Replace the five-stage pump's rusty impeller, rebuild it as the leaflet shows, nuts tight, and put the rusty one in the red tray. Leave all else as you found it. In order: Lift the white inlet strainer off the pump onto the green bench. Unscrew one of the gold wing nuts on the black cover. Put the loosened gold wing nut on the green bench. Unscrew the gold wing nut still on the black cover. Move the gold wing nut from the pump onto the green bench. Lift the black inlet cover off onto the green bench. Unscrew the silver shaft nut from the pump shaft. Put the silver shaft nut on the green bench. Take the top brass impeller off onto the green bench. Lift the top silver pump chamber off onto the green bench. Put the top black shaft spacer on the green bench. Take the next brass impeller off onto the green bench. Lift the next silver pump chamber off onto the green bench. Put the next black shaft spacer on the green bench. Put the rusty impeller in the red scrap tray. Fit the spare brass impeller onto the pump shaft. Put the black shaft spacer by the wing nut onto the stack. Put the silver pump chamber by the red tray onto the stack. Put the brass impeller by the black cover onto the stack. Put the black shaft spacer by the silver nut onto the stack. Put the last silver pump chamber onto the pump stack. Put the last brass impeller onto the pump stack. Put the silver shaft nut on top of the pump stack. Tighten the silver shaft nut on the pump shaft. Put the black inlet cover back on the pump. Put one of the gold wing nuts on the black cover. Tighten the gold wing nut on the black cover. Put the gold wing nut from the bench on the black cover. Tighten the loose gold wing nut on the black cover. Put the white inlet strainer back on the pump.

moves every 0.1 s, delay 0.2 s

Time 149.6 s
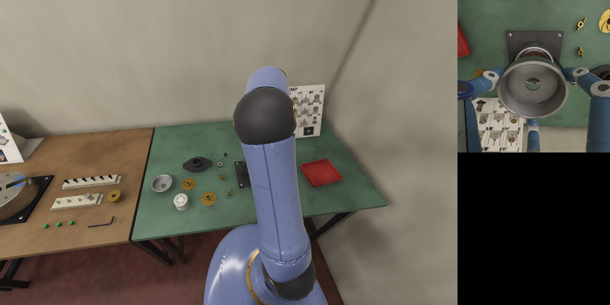C549 R537625377500600500407500536090t500445647i546525647m454525647e515542301 E491549

R546495475e515492488
R549501473e516493490
R549511474
R546522476
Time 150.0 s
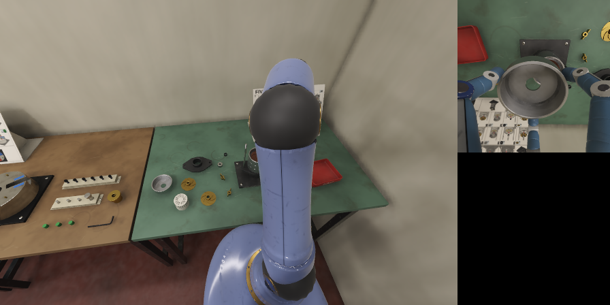C549 R550618369500600500407500536090t500445647i546525647m454525647e521538295 E491549

R538534480
R531542483
R524548486
R520552489e504513526
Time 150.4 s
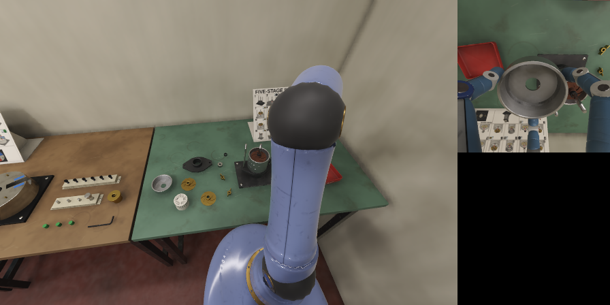C549 R570629359499600500407499536090t500445647i545525647m454525647e527538297 E491549

R516554491e504516530
R514554492
R510555494
R507555496
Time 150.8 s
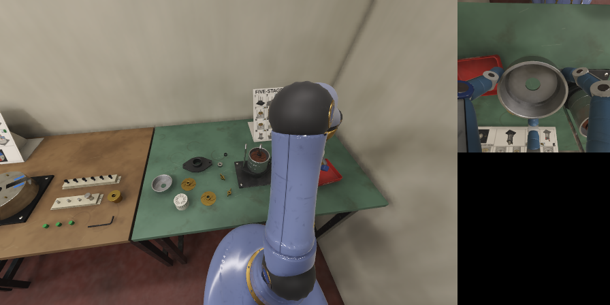C549 R578649354499600500407499536090t500445647i545525647m454525647e529543306 E491549

R503551498500501499500
R501544499e509522524
R499533500e506517518
R499522500e505512511
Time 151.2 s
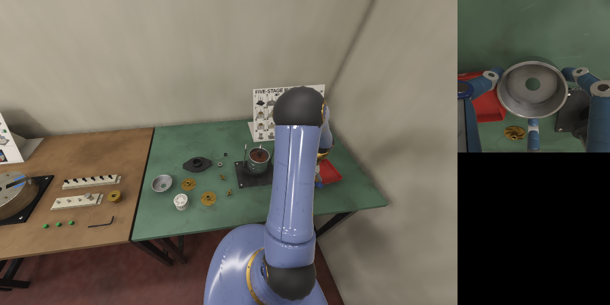C549 R581672353499600499407500536090t500445647i545525647m454525647e535552318 E491549

R499511500
hold
hold
R500501500t500511500i483492498m517492498
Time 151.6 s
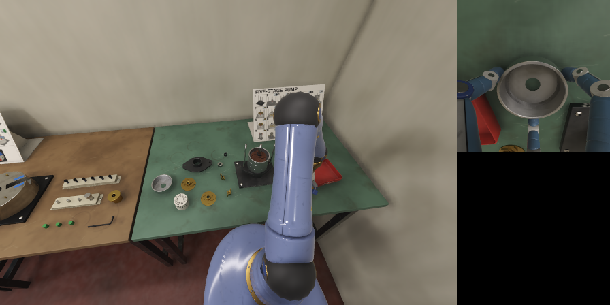C549 R581682353500600500407500537090t500445647i545525647m454525646e537557324 E491549

R500502500t500504500i494497500m506497500
Rt500499500i501500500m499500500
Rt500499500i501501500m499501500
Rt500498500i501501500m499501500
R500498500t500498500i501501500m498501500
R500486500t500495500i506503500m494503500
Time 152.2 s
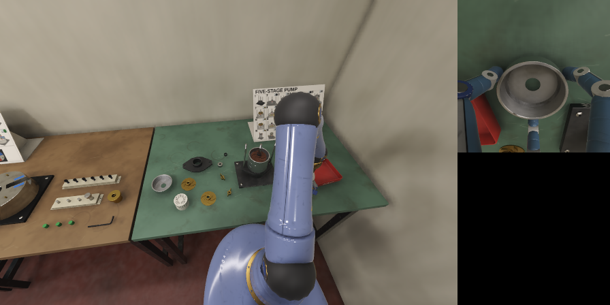C549 R581683353500600500407500537094t500443647i547526647m453526646e537557324 E491549

R499474500t500495500i507504500m494504500
R499470500t500497500i505504500
R500473500i502502500
R501483500
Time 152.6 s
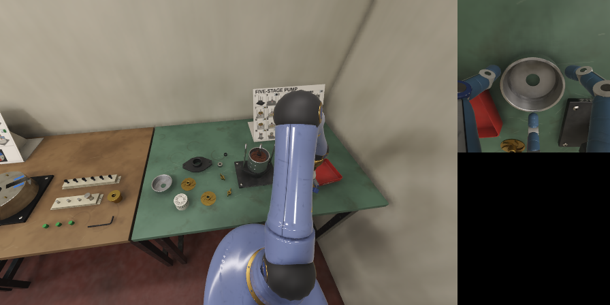C549 R581677353500600500407500537104t500439647i552529647m448529647e536554321 E491549

R500494500
hold
hold
hold
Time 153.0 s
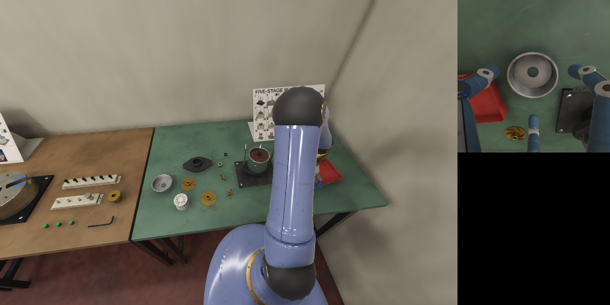C549 R581670353500600500407500537107t500438647i554531647m447530646e534551317 E491549

hold
R497491502t500507500i495498500m505497500
R492481505t500513500i490495500m510495500
R486468508i490494500m511494500e484487484
R482459510i490494500m511494500e482485479
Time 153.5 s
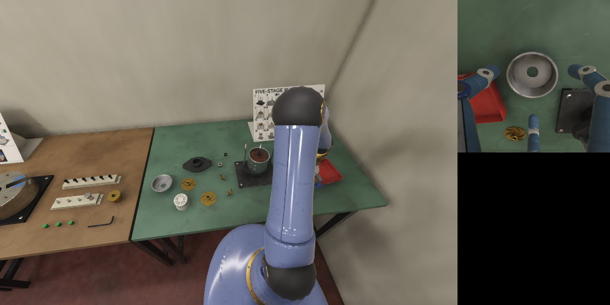C549 R580668353500600500407500537101t500442647i551530647m449529646e532549315 E491549

R480454511t500503500i490494497m511494496e484484475
R479453511t500503500i490494493m510494492e487485474
R478452512500499501500t500506498i490494489m511494488e490487476
R478452513t500510493i489494489m510494490
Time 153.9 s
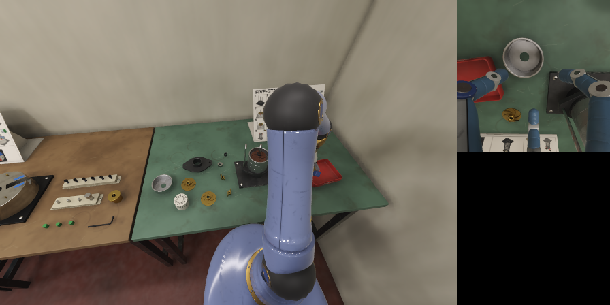C549 R574653357501600500407500537077t500451647i540523646m461523646e527544308 E491549

R477453513t500512489i490494493m510494494
R478457512t500512488i491495496m508495497
R480467511t500510492i498499499m503498499
R482478510t500507497i496498500m503498500
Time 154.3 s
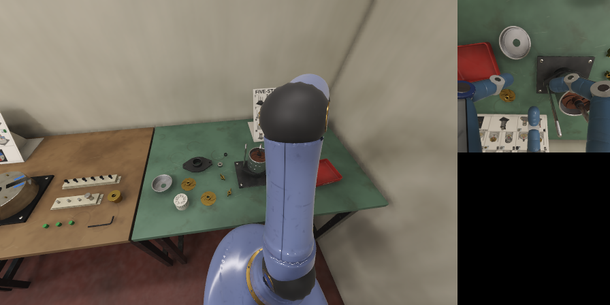C549 R565633362500600501407500536049t500462640i526515634m474515634e524539298 E491549

R478488512t500506499i498499500
R472495515t500498501i496498498m504498498
R463500520t500504500i499499500m501500500
R458504523e481509512
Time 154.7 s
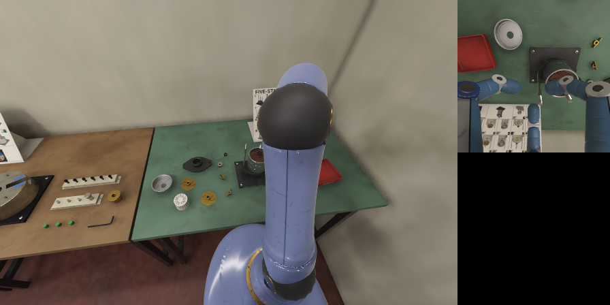C549 R556623366500600500407500536034t500473633i521512633m479512633e522538295 E491549

R461512521t500504499e480511514
R470522516
R483535509
R494545503
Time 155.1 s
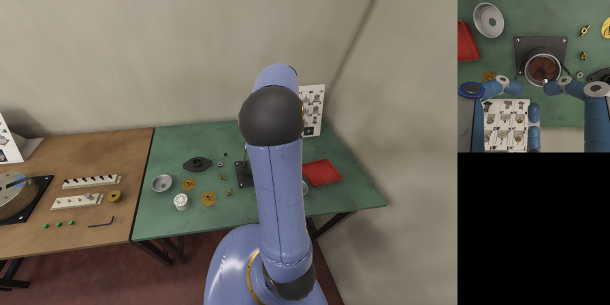C549 R541625375501600500407501536030t500476633i520512633m480512633e515542300 E491549

R499545500
R500540499
R501530499e494509511
R501522499
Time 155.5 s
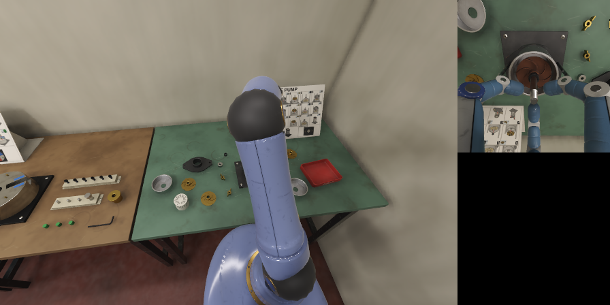C549 R536643377500600499407500536030t500477632i520512633m480512633e511547308 E491549

R501512500
hold
hold
hold
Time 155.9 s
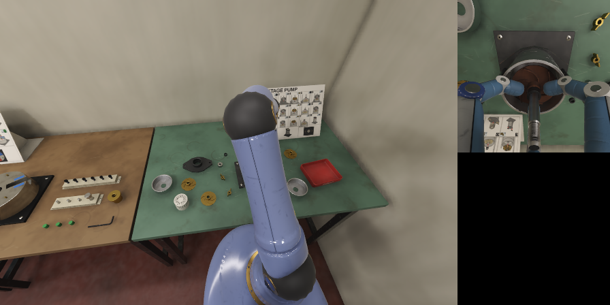C549 R536652377500600500407500536030t500477632i520512633m480512633e510550310 E491549

Rt500502500i497499500m502498500
Rt500508500i492496500m507496500
Rt500511500i490494500m510494500
Rt500501499i498498498m503499498
Rt500501498i495497496m505497496
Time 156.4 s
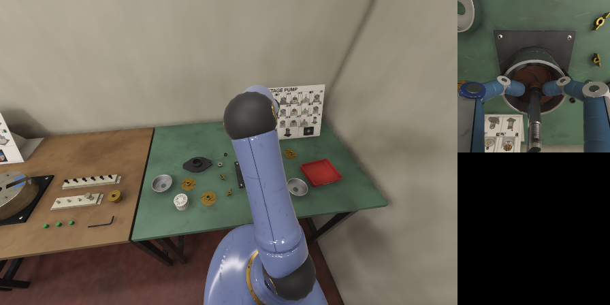C549 R536652377500600500407500536025t500479633i518510633m482510633e510550311 E491549

Rt500504496i491495493m508495493
Rt500506496i490495493m510495493
Rt500505497
hold
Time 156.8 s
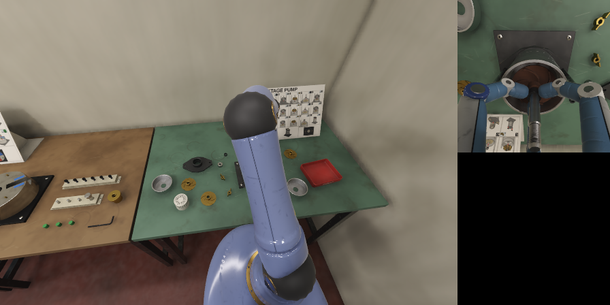C549 R536652377500600500407500536015t500484631i514508632m487507631e510549310 E491549

hold
R500491500
R500482500
R500475500
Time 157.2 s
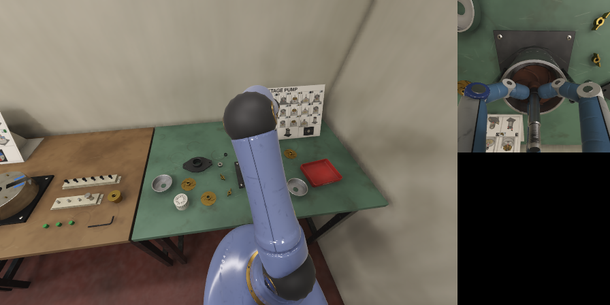C549 R536651377500600500407500536014t500485630i514507631m487507631e510549310 E491549

R500472500
R500468500
R500465500
R495463499
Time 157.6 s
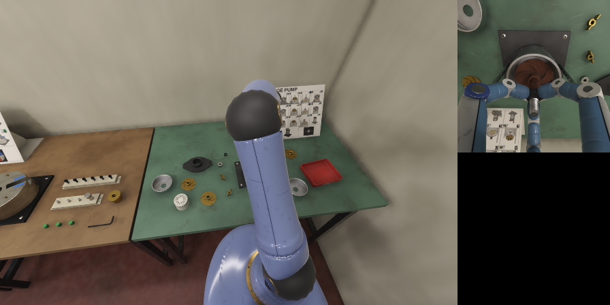C549 R536642377500600500407500536014t500485630i514507631m487507631e511546306 E491549

R488466497
R475476493e494494484
R462486490
R452495488
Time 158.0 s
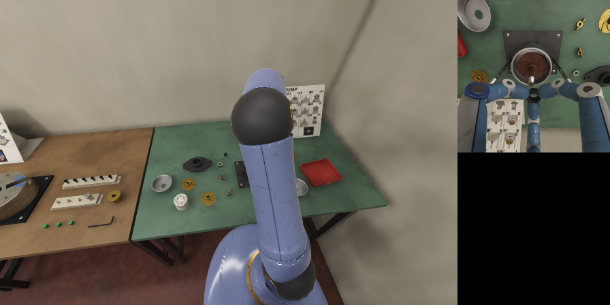C549 R534627377500600501407500536014t500485630i514507631m487507631e513542300 E491549

R449501486
R449508486
R450515486
R454524488e480505496
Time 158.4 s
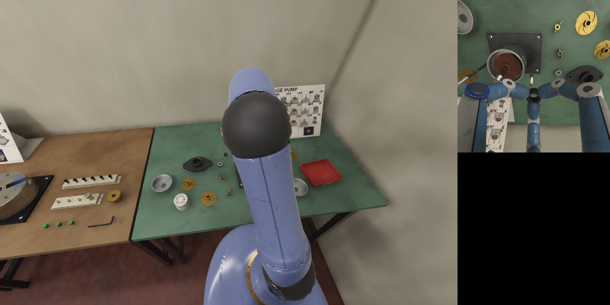C549 R516624372501600501407500536014t500485630i514507631m487507631e509540293 E491549

R458532489e478508499
R463538490e478511503
R468542491e479513506
R472545492e478515508
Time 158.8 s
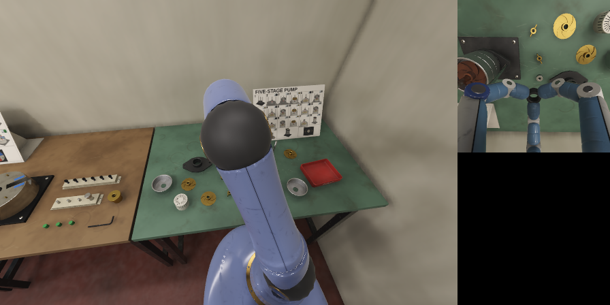C549 R496634367501600500407501536014t500485630i514507631m487507631e502542291 E491549

R474547493
R476548494
R480549494
R486551496
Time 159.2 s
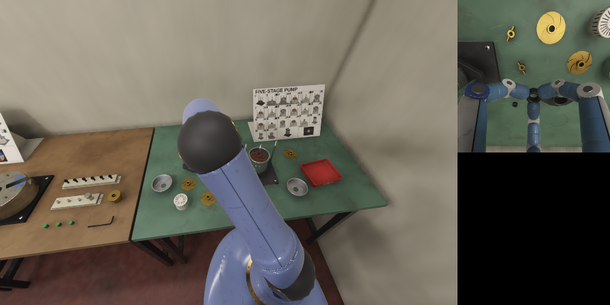C549 R482655363501600500407501536014t500484631i514507631m487507631e490550295 E491549

R491551498e482525517
R496547499
R499540500
R501531500
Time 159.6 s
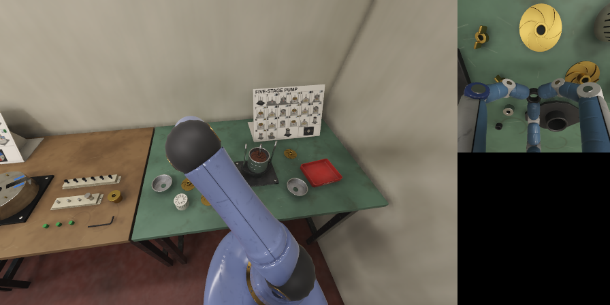C549 R476676362501600499407501536014t500485631i514507631m487507631e482561302 E491549

R501521500
R500511500501500500500
hold
hold
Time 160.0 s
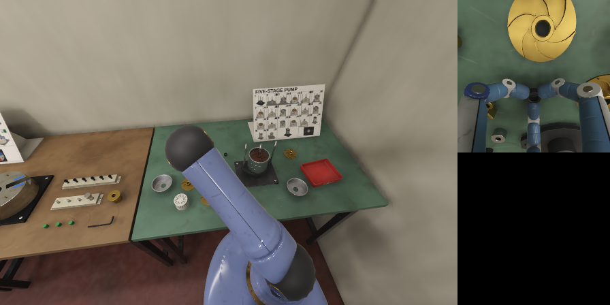C549 R476688361500600500407500536014t500485631i514507631m487507631e481565306 E491549

Rt500504498i490497494
Rt500503499i493498496m507497496
Rt500501500i497499499m503499499
R501501500t500499500i501500500m499500500
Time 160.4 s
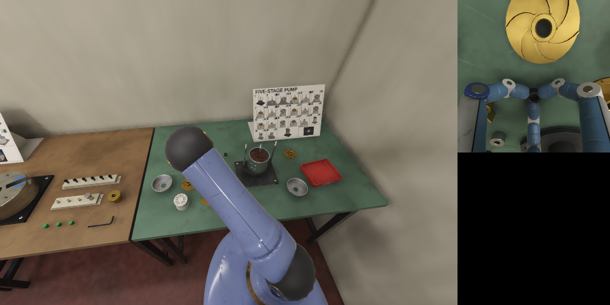C549 R476689362500600500407500536014t500484631i513507631m487507631e481566306 E491549

Rm499501500
R500500500t500498499i502501499m499501499
Rt500497500m498501500
R500497500t500497500i502501500m498501500
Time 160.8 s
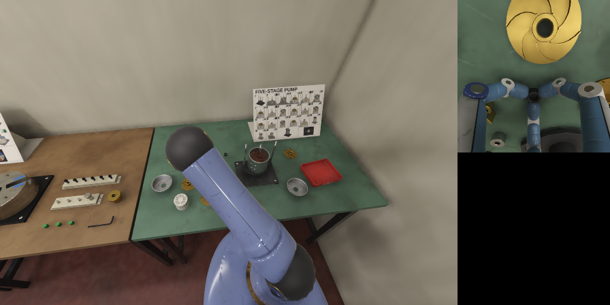C549 R476689362500600500407500536018t500483631i515508632m485508631e481566307 E491549

R500486500i502501500m498501500
R500472500t500499501i502502501m498501501
R502459500t500499501m498501501
R505450501t500499501m498501501e511476480
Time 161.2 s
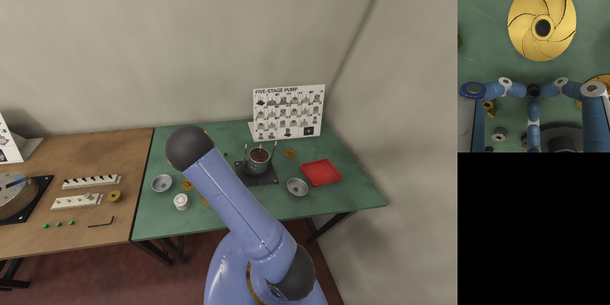C549 R476683362500600501407500536023t500480631i517509631m483509632e482562304 E491549

R512447503t500499501i501501501e515475481
R517448504499500500500e519477484
R521449506e521479487
R524450507
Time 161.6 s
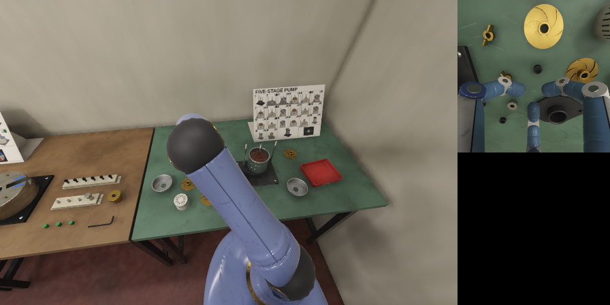C549 R480665362500600501407500536026t500479632i518510632m482510632e487554298 E491549

R525451507
R527451507
R530454508
R535457510
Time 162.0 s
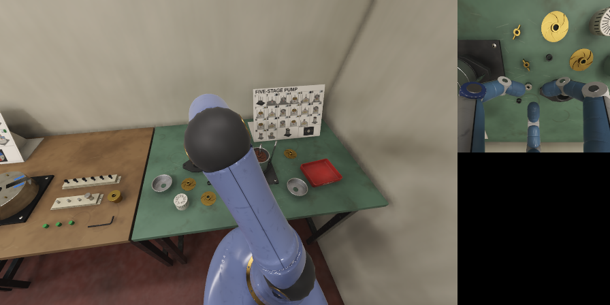C549 R489644365500600501407500536027t500479633i518511633m481510632e496545293 E491549

R541465512e517494501
R546472513e514497505
R550482514e513499510
R553491514e512501514
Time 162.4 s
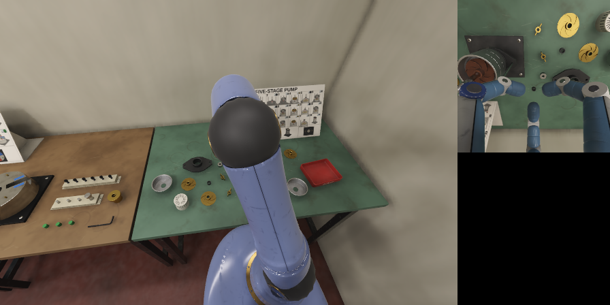C549 R505627369500600500407500536027t500479633i518511633m481510632e505540291 E491549

R553499514e511504517
R550504513e510506519
R539516510e506508519
R526529507e501509518
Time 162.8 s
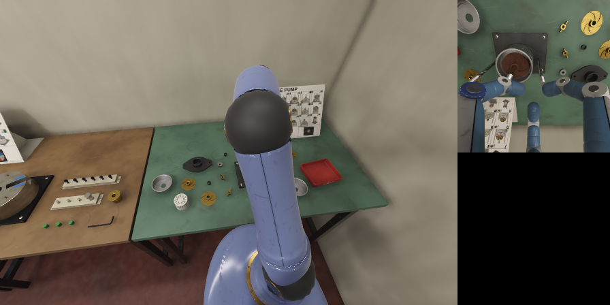C549 R529624375500600500407500536027t500479633i518511633m481510632e512542298 E491549

R512541503e496510517
R504548501
R500545499
R499538499
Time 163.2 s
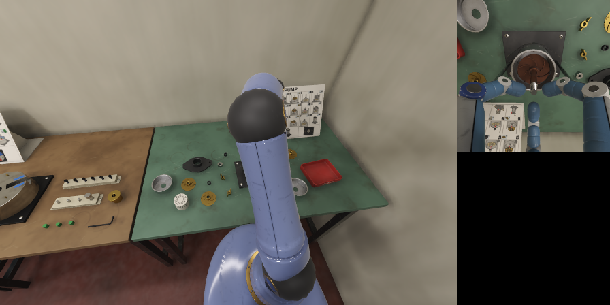C549 R536640377500600499407500536027t500479633i518511633m481510632e511546306 E491549

R500529499
R500521500
R500511500
hold
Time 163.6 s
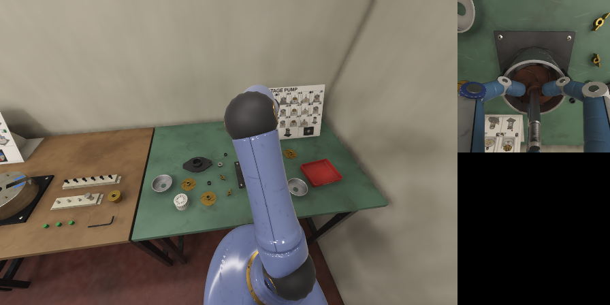C549 R536653377500600500407500536026t500479633i518511633m481510632e510550311 E491549

hold
Rt500506501i495497500m505498500
Rt500510500i491495500m509495500
Rt500505497i493495495m508496495
Rt500509493i486492489m514492489
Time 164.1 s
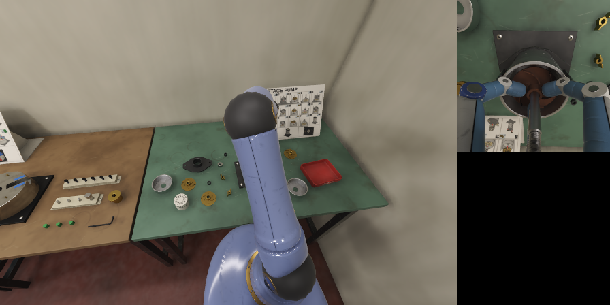C549 R536653377501600500407501536024t500480632i517510633m482510632e510550312 E491549

Rt500514489i480488482m520489482
Ri481490484m518490484
hold
R500496500
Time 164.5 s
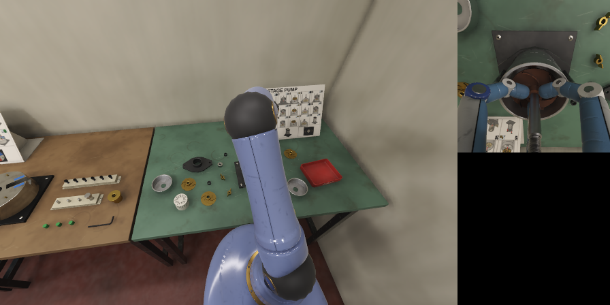C549 R536654377500600500407500536016t500484631i514508632m486508631e510550312 E491549

R500488500
R500479500t500510493i485491488m515492489
R499472500t500509494i487492490m513493490e500492489
R499468500i486492489m514492490e500492488
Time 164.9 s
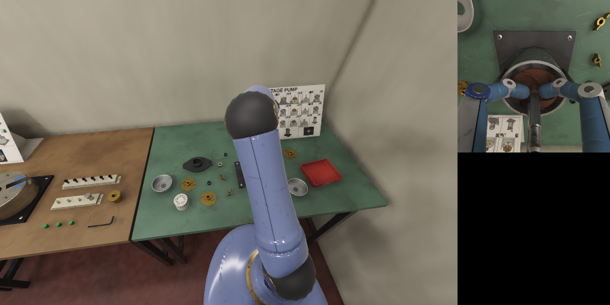C549 R536651377500600500407500536016t500485631i514508632m486508631e511549311 E491549

R500465501t500511492i484491487m516491487e502491487
R501463500t500513491i482490485m517490486e505491487
R501460500i481490484m518489485e506491488
R508463500500501500500e507493491
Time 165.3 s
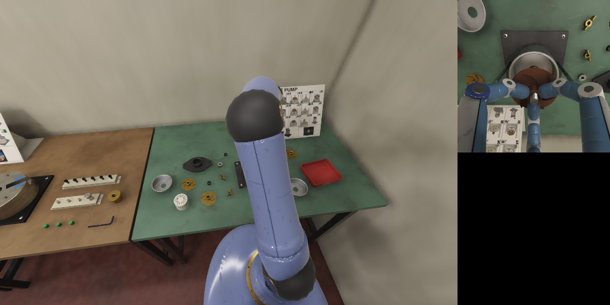C549 R536635377500600500407500536016t500484631i515508632m486508631e512545304 E491549

R520470500500502500500
R535480500499504500500
R548490500499505500500
R555500500500506500500
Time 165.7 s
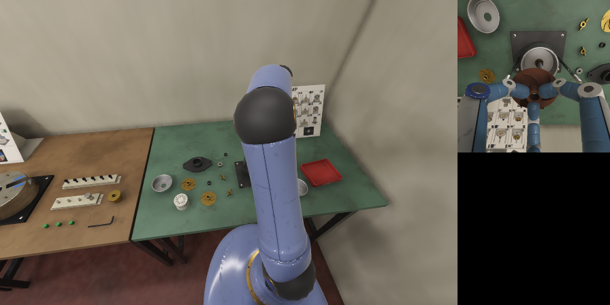C549 R542623377500600501407500538016t500484631i514508631m486508631e515542301 E491549

R557505500500506500500
R556510499500506500500e517511521
R554516499500507499500e517513523
R552522500501507499500e519515523
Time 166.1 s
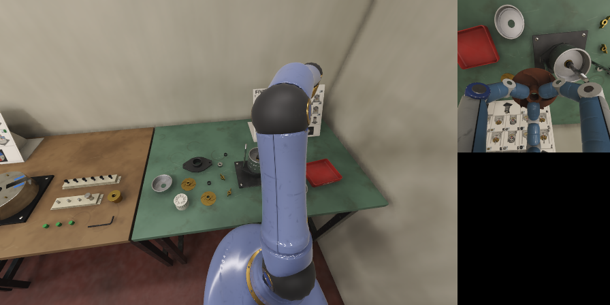C549 R564624377500600500411500546016t500484631i514508631m485508631e522544307 E491549

R550528499501507499500
R547533499501506499500
R544536499500506499500
R542538500500506500500
